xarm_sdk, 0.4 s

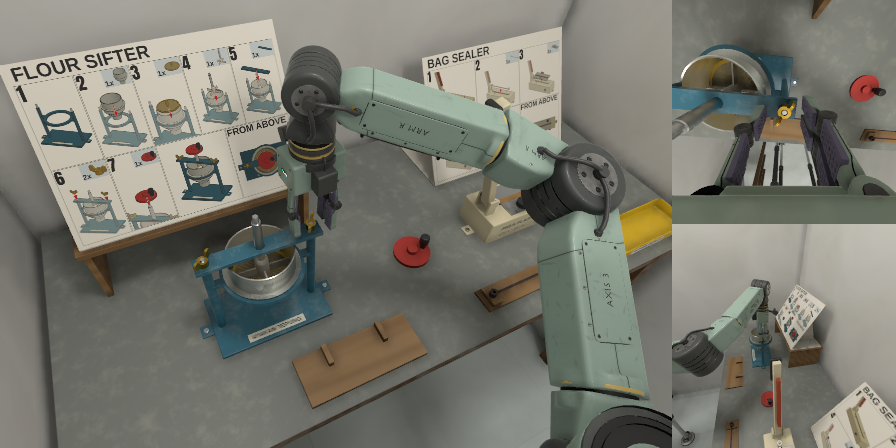R 731 19 214, 0 0 -100, -10 -99 0, 44. Base. Camera 343 288 756, 50 -42 -76, -60 -80 4
arm.set_servo_cartesian([730.6, 18.8, 214.5, -179.7, 0.0, -6.0])
arm.set_gripper_position(315)
base.move(0.0, 0.0, 0.0)

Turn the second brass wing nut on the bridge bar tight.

arm.set_servo_cartesian([730.5, 17.4, 214.2, -180.0, 0.3, 50.1])
base.move(-0.1, 0.0, 0.0)
